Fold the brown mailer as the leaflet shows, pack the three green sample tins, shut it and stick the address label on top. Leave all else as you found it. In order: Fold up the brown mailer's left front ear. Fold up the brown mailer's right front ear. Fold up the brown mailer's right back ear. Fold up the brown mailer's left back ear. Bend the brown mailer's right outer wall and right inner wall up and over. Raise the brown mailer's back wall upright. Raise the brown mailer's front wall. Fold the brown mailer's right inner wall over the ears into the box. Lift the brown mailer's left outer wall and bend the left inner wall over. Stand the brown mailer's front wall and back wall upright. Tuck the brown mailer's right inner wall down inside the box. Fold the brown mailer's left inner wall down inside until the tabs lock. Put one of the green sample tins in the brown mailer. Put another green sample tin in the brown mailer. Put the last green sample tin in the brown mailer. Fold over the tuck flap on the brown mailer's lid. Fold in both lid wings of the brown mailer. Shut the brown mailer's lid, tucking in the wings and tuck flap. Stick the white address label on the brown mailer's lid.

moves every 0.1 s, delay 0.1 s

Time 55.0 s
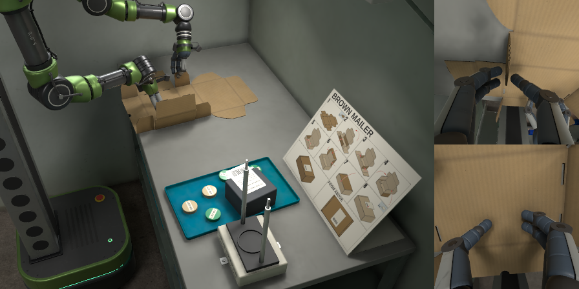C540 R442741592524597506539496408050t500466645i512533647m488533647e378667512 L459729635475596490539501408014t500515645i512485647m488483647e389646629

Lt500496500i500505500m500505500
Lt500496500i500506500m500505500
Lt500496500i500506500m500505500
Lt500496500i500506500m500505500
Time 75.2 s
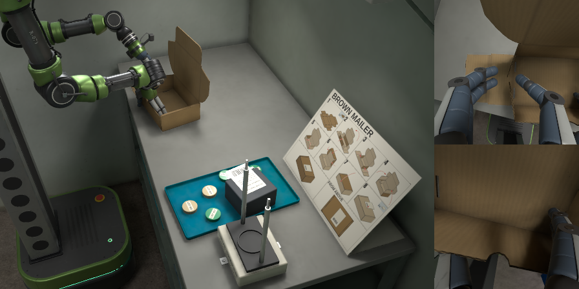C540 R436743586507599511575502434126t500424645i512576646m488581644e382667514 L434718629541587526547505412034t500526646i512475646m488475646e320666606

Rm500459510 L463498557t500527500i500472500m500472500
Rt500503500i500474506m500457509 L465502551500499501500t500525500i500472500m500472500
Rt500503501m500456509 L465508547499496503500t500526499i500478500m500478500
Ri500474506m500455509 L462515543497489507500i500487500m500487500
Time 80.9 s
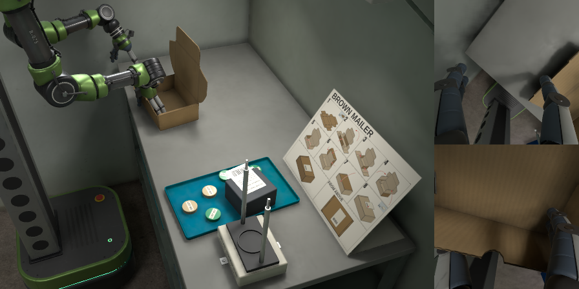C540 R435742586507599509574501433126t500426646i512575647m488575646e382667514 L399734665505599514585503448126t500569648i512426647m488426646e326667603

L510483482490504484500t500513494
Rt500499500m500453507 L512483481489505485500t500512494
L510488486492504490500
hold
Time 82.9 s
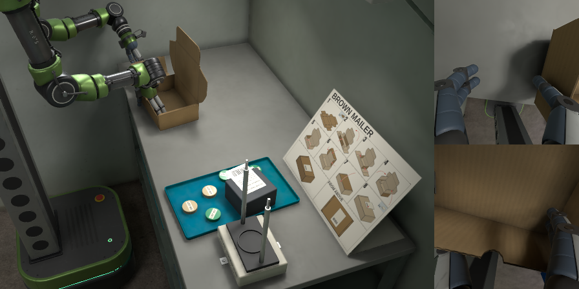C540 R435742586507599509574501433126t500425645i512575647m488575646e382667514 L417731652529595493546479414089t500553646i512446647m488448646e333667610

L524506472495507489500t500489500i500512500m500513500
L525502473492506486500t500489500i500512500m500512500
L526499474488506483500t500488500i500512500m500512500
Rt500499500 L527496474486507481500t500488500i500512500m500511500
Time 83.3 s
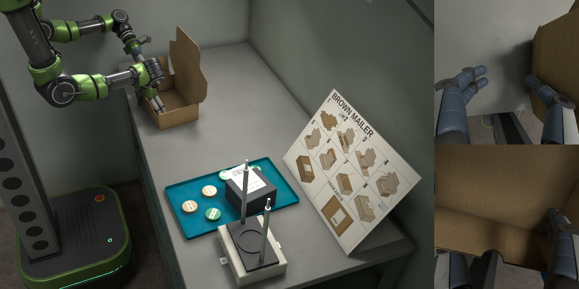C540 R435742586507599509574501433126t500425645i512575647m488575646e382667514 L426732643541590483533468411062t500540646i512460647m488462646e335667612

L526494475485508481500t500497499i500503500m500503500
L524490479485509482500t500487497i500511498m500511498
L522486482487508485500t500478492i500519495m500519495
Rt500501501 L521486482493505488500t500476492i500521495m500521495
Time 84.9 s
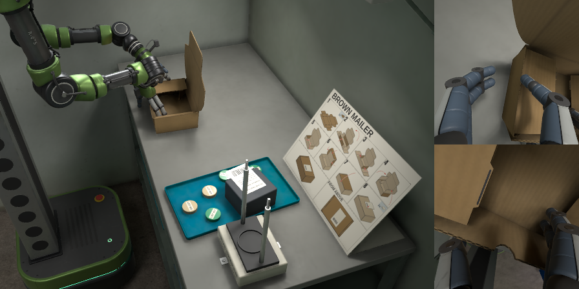C540 R436742586510599505573496432126t500425646i512573647m488564650e382667515 L447725627564577508535481408045t500535647i512473647m488473647e327667608

R497506497505499504500m500469502 Lt500512501
Rm500475502 Lt500508500
Rm500481502 Lt500504500
Rm500484502 Lt500502499
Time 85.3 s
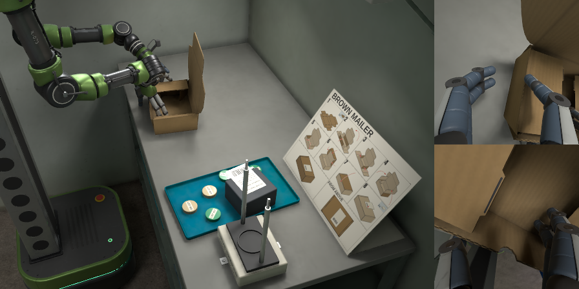C540 R436741586510599505573497432123t500425646i512574647m488556652e381667514 L447725626563577508535481408050t500540648i512473647m488473647e328667608

Rm500489502 Lt500500499
Rm500494501 Lt500497499
Rm500497501 Lt500494499
Rm500501500 Lt500492499
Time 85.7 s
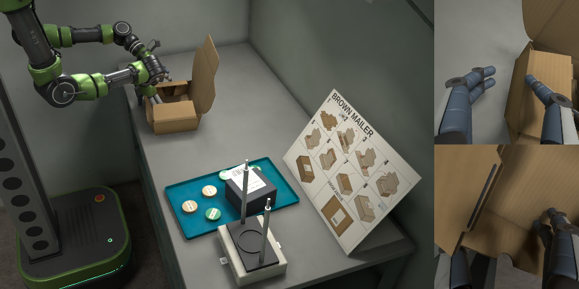C540 R436741586509599506573497432122t500425646i512574647m488556652e381667514 L447725626563577508534481408050t500540647i512473647m488473647e327667608

Rm500504500 Lt500490499
Rm500507499 Lt500489499
Rm500510498 Lt500489499
Rt500499500m500513497 Lt500490499
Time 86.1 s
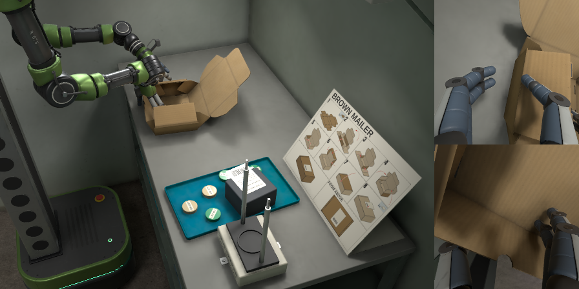C540 R435741586509599506573498432123t500425646i512574647m488558651e381667514 L448725626564577508534481408042t500533646i512473647m488473647e328667608

Rt500499500m500516496 Lt500492498
Rt500499499m500516495 Lt500494499
Rm500513495 Lt500496499
Rt500501500m500510496
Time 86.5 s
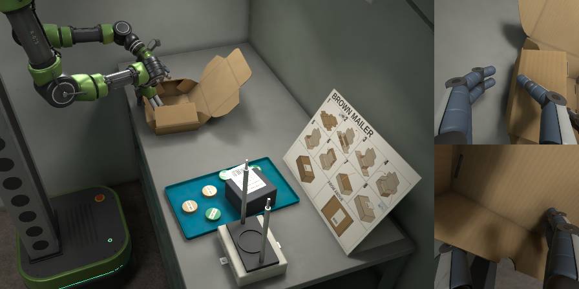C540 R435742586508599508574499432126t500424645i512574647m488571648e381667514 L448725626564577508534481408034t500525645i512473647m488473647e328667608

Rt500501500m500509496 Lt500499500
Lt500501501
Rt500501500
R501502496 Lt500502501i500505500m500505500
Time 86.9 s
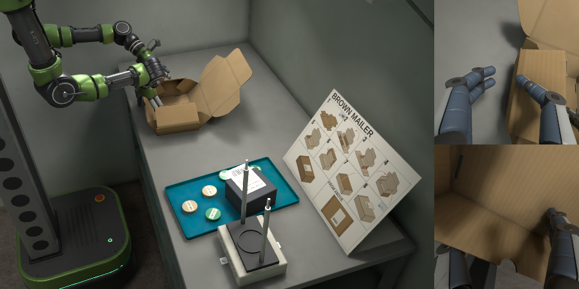C540 R435742586507599508574500432126t500425645i512574647m488576646e381667514 L448725626564577508534481408033t500524644i512473647m488473647e328667608

R502494493501500502500m500504498 L498506495t500502501
R503488490502501504500 L499506493t500501501i500501500m500501500
R506486487505502508500m500499500 Lt500494499i500504499m500504499
R506493485506503511500m500496502 L498506496t500486496i500509497m500509497
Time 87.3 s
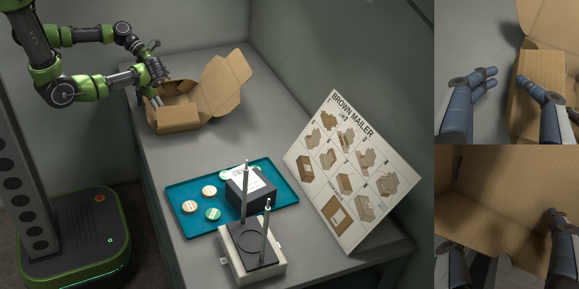C540 R436740584505599510573503432126t500425645i512574647m488579644e381667514 L448725625564577508534481408030t500523645i512477647m488477647e327667608

R504509486505503509500m500495502 Lt500483493i500513495m500513495
R502519490503502506500 L498502501501502502500t500489496i500509497m500509497
R500517495t500500501 L500492508501506506500t500512505i500495502m500495502
R498516496m500496502 L502480515501511512500t500518508
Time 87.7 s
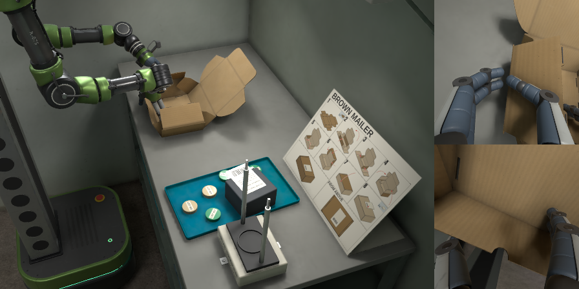C540 R438740581497599514571513430126t500424645i512575647m488577645e383667513 L448725625562578507533482407003t500508639i512488643m488488643e327667608

Ri500499500 L506470517502514521500t500515506
Rm500494503 L509462513503514530500t500505501
Rt500502501m500493503 L513455503504508539500
Ri500498500 L514453494504502540500t500499500
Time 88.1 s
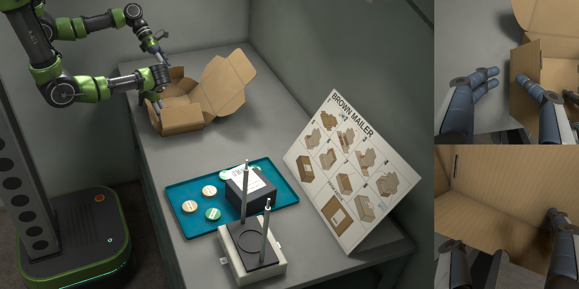C540 R437741581499599513571510431126t500423645i512575646m488578645e383667514 L449715629542591500521490403027t500523646i512480646m488480646e339667612

Rt500503501m500492503 L510465492504499529500t500499500
Ri500498501m500492504 L505481495
Rt500504501i500498501m500491504
L500498499
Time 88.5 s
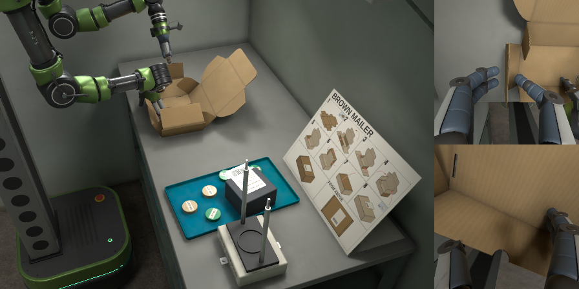C540 R438741581499599512571509430126t500424645i512574646m488577645e383667514 L451705628513599504523501403026t500522646i512479646m488479646e358663618

Rm500490504
Rm500489505
Rt500501501
Rm500488505
Rt500501501 L501500498
Rt500501501i500500501m500487505
Ri500500501
Ri500500501m500486505
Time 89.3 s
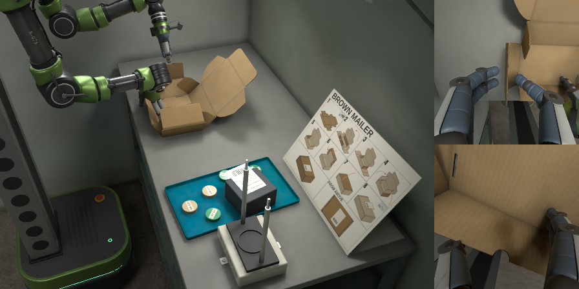C540 R438741581499599512571509430126t500425645i512574647m488577646e383667514 L451705627512599504523501403026t500522646i512479646m488479646e359663618

Ri500499500
Rt500503501m500485505
Ri500500499m500484505
Ri500500499 L508501488500498502500
Rt500503501m500484505 L518502474500496504500
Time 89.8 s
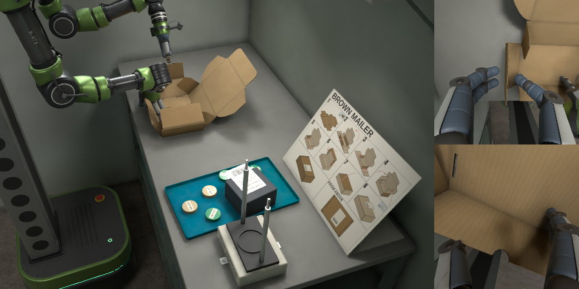C540 R438741581499599512571509430126t500424645i512574647m488576646e383667514 L451705627512599504523501403026t500522646i512479646m488479646e359663618

Rm500483505 L523504467501495505500
L522507470501496505500
Rt500502501m500482505 L517514481501497505500
Rm500482506 L514522490500498505500
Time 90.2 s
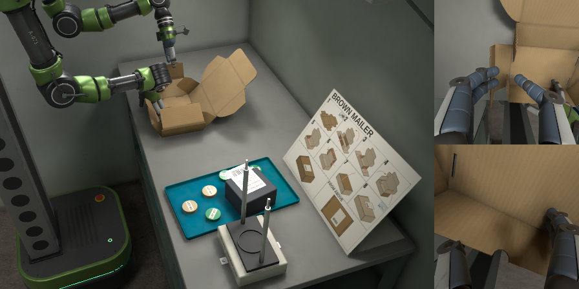C540 R438741581499599511571509430126t500425645i512574646m488576645e383667514 L457706619507600505527503404026t500522646i512479646m488479646e365662616

Rm500482506 L513532498500499505500
Rm500481506 L513541502500500504500
Rm500481507 L512546503500500503500
Rm500480507 L509546502
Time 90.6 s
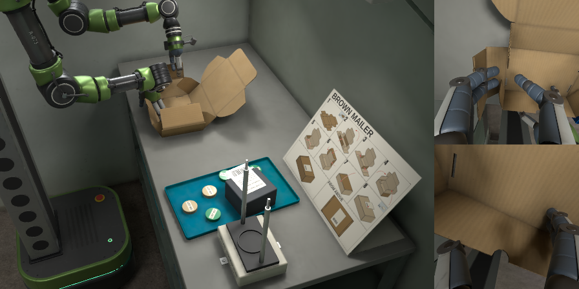C540 R438741581499599511571509430126t500425645i512574646m488576645e383667514 L461716617501600505528505404026t500522646i512479646m488479646e371659616

L505535501
Rm500479507
L501507500
hold
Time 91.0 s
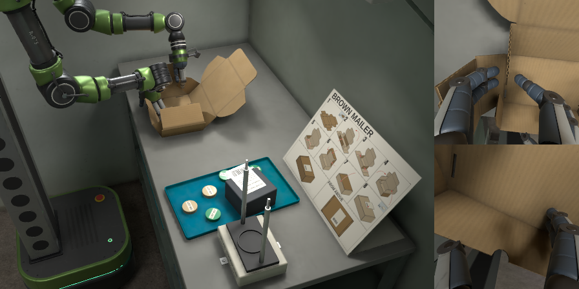C540 R438741581499599511571508430126t500425645i512574646m488576646e383667514 L464729617499600505528505404026t500522646i512479646m488479646e376657617

Rm500478507
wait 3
Rm500477506 L500500500
hold
hold
Rm500476506
hold
hold
Rt500503502 L500505499t500495500i500504501m500504501
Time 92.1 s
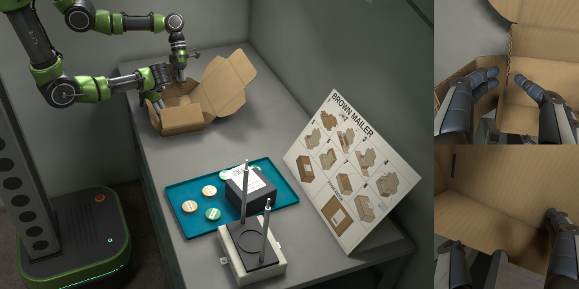C540 R438741581499599511571508430126t500425645i512574646m488575646e383667514 L464729618499600505528505404026t500522646i512479646m488479646e376657617

Rm500475507 L501509499500500501500
Rt500503502 L501509499t500495500i500505500m500504500
Lt500495500i500506500m500506500
Rm500474507 Lt500495500i500506500m500506500
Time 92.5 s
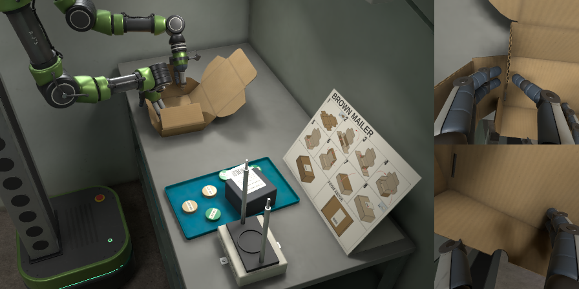C540 R438741581499599511571509430126t500423645i512574646m488576646e383667514 L464731618498600505528505404017t500517646i512483647m488483647e377656617

Rt500505502 Lt500495500i500505500
L500500500t500495500i500506500m500506500
Rt500506502m500473507 Lt500495500i500506500m500506500
Lt500495500i500506500m500506500
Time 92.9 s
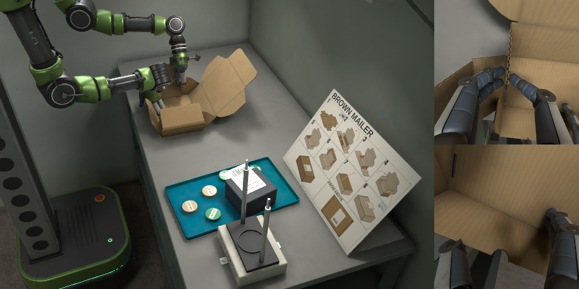C540 R438741581499599511571509430126t500425646i512574646m488576646e383667514 L464731618498600505528505404005t500511646i512490647m488489647e377656617

Rm500472508 L499501499501500499500t500495500i500505500m500506500
L493506497505499494500t500494497i500505497m500505497
L486512494509499488500t500484491i500513493m500512493
Rt500502501 L481518493511499485500t500475484i500520488m500520488
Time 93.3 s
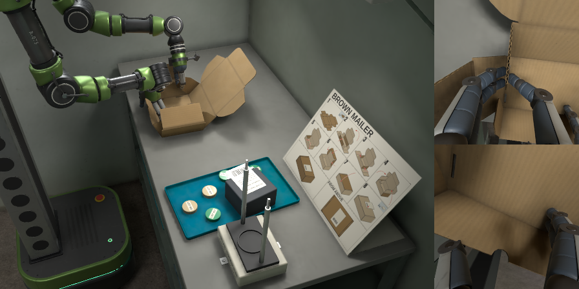C540 R438741581499599511571508430126t500426646i512574646m488575646e383667514 L463732617502600508529507405000t500509646i512493647m488493647e375657617

Rm500472507 L481521493512499484500t500474483i500522488m500522488
Rt500501501 L484523494510499487500t500475484
L487525495507500491500t500476485
Rm500471507 L489526496505500495500
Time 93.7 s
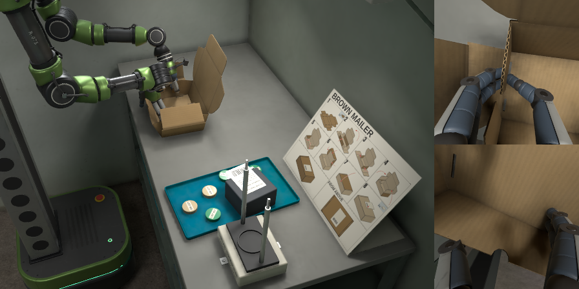C540 R438741581500599511571508430126t500425646i512574646m488575646e383667514 L458738616520596521532514406000t500506644i512493645m488493647e359664612

L490527496504500497500t500477486i500522490m500523487
Rt500503501 L492523497
hold
hold
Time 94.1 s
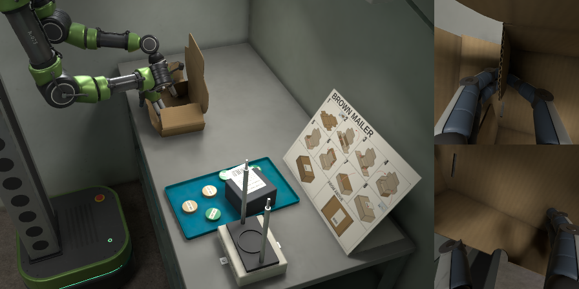C540 R438741580500599512571508430126t500425646i512574646m488575646e383666514 L457741615527593526534516407000t500506643i512492645m488493646e353665611

Rm500470507
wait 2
R498504498t500501500
R500494498506500505500m500470506
R500488501504500499500
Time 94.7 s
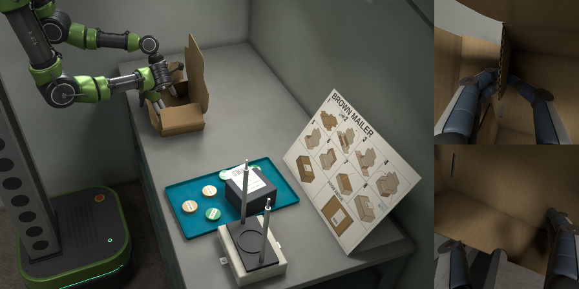C540 R438740580499599511572508431126t500426646i512574646m488573647e383667514 L457741615527593527534517407000t500506643i512492645m488493646e353665611

R500483504500499491500
R500477504493497479500t500499500m500501500
R501472501486494470500m500521496
R504470495483491464500m500525495 Lt500477486m500521489
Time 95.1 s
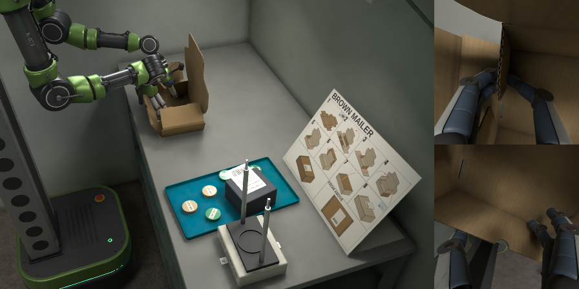C540 R438734581513599508574495433118t500426646i512574646m488550652e379667511 L457741615527593527534517407000t500506643i512492645m488493646e353665611

R507469489482488464500t500499500m500520495
R510473482484488470500
R512479476487490478500
R514487471492494486500
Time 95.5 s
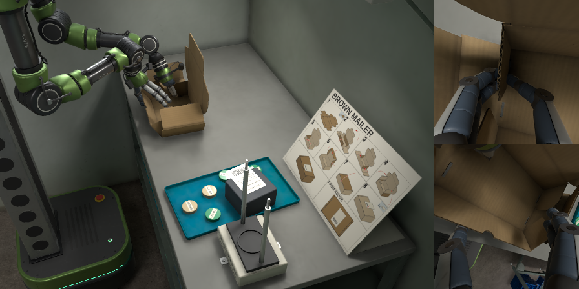C540 R441724576551586494572454448126t500423645i512574646m488573647e371667505 L457741615527593527534517407000t500506643i512492645m488493646e353665611

R515492469
R516498471503504500500t500503501
R515503476508508504500
R511504485508508504500t500504501
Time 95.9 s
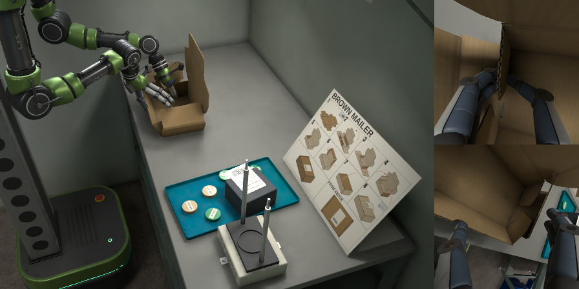C540 R446721566557582492569448450126t500422645i512574646m488573647e367667500 L457741615527593527534517407000t500506643i512492645m488493646e353665611

Rt500505502
Rt500505502
Rt500505502
hold
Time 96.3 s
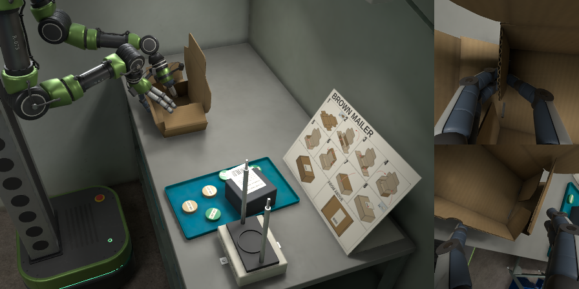C540 R448722563554584494567453443126t500424645i512574646m488573647e365667500 L457741615527593527534517407000t500506643i512492645m488494646e353665611

Rt500505502
R503503502501501502500
R506506503503503507500
R507507509504506510500
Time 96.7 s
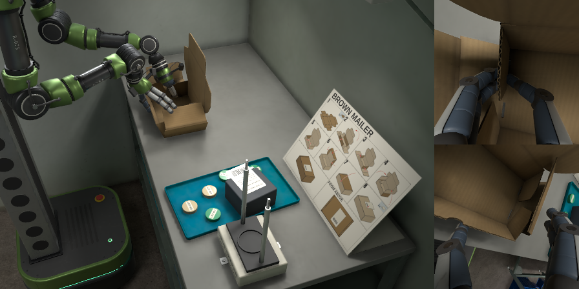C540 R448722563553585495568454442126t500425645i512574646m488573647e365667500 L457741615527593527534517407000t500506643i512492645m488494646e353665611

R505507517504508510500
R500507525503509508500
R496507532503508507500
R494508536504507509500t500499500
